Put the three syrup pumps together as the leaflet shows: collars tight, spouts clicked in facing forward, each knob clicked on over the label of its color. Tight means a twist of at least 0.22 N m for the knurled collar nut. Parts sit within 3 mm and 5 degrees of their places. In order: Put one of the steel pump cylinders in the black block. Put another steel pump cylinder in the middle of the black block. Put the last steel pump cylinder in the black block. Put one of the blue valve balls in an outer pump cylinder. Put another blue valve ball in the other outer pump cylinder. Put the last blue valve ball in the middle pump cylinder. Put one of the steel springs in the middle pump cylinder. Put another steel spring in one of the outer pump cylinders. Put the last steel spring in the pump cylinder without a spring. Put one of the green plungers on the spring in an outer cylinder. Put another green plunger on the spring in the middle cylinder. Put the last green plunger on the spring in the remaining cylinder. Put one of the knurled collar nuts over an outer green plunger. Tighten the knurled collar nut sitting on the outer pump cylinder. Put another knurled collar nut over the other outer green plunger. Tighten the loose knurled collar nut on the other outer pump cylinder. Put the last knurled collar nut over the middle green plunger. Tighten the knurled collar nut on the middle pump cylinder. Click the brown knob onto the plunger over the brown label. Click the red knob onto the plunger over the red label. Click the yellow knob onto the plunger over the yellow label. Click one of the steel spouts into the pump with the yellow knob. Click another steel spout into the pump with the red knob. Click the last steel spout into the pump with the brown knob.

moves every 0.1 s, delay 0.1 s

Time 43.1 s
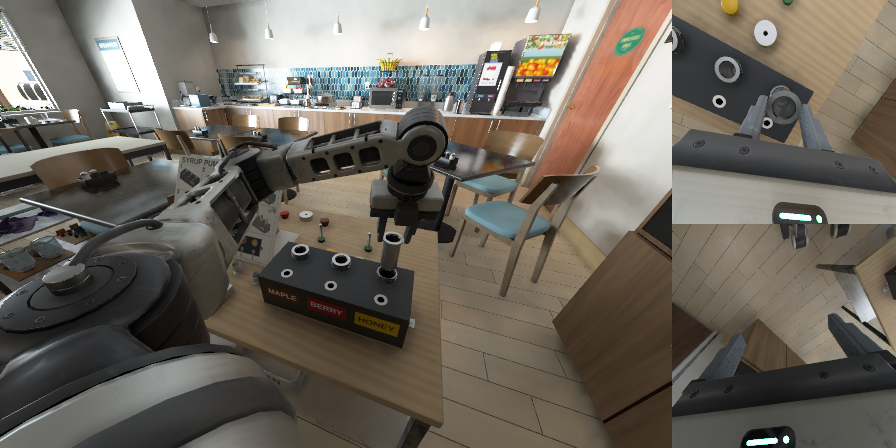C532 R594511228500600500433500574110e579479161 L530568345502597526600501491042e461535347 E548532

hold
L500504500
L500509499e498500501
L500512499e497499500
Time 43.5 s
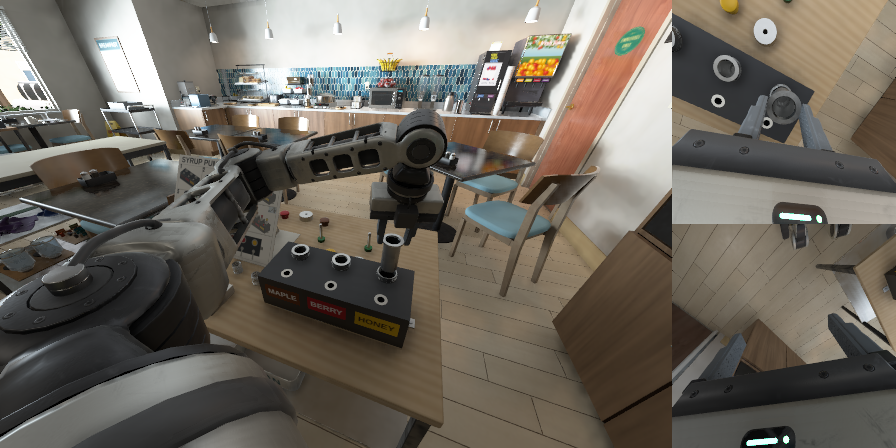C532 R594511228500600500433500574110e579479161 L530570345502597526600500491042e461535347 E548532

L500511500e497498501
L500514500e497501500
L500519500
L500525500
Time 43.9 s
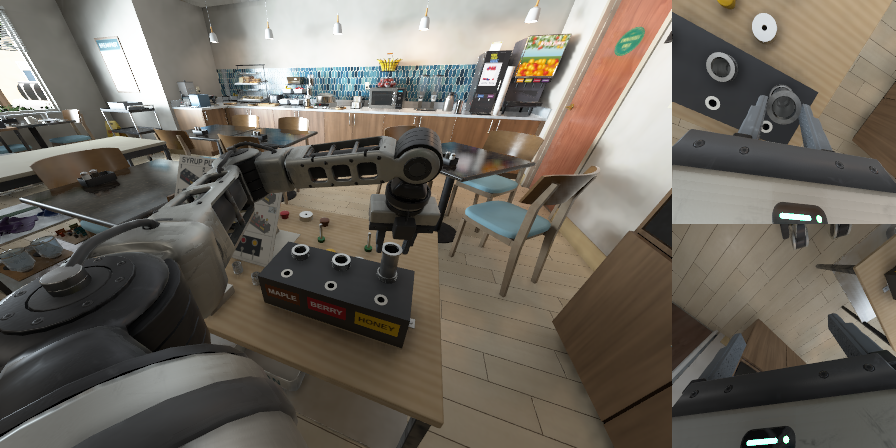C532 R594511228500600500433500574110e579479161 L530576345502597526600500491042e460535347 E548532

L500527500
L500524500
L500518500
L500512500
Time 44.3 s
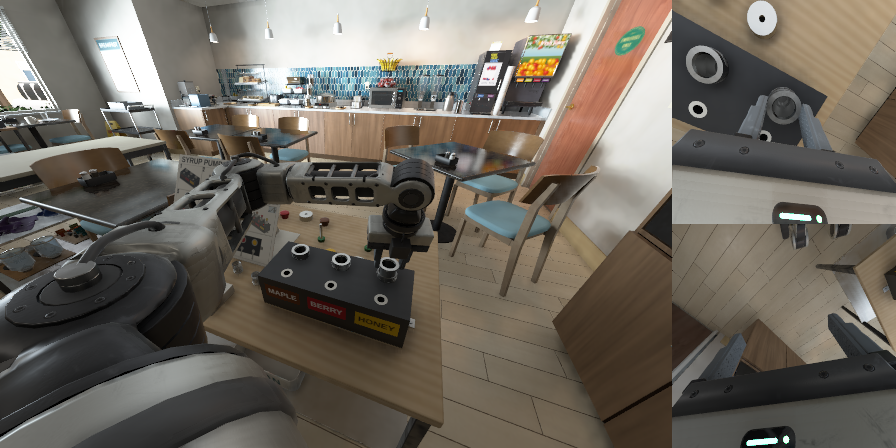C532 R594510228500600500433500574110e579479161 L530586345502597526600501491042e458539347 E548532

L500508499
hold
hold
hold
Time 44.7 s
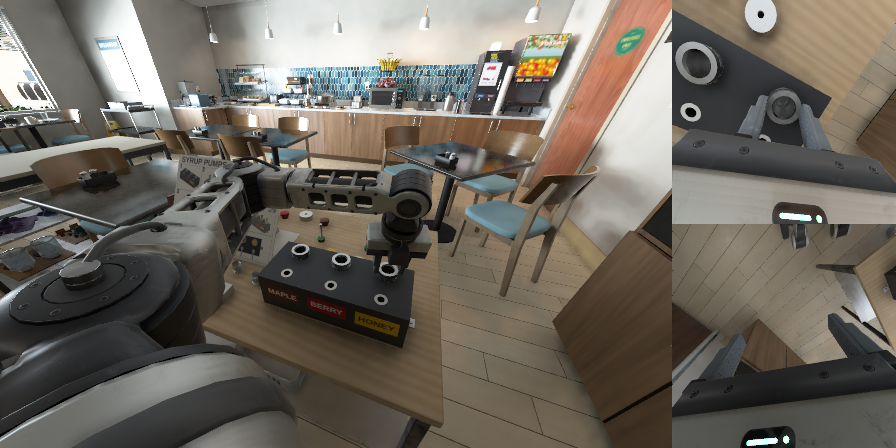C532 R594510228500600500433500574110e579479161 L530589345502597526600500491042e458541347 E548532

L500500500500500500510
hold
hold
hold
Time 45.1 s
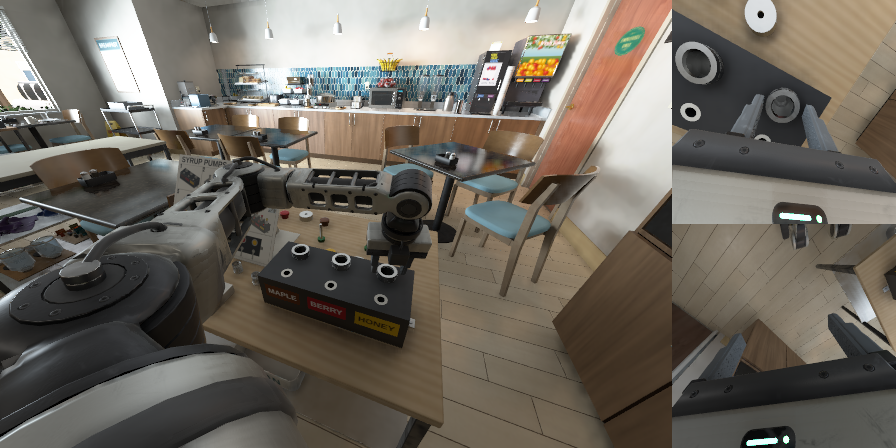C532 R594510228500600500433500574110e579479161 L530589345502597526600500491052e458541347 E548532

L499496500
L498488500500499500500
L491482501499497500500
L479481504499493500500
L464485506499489500481
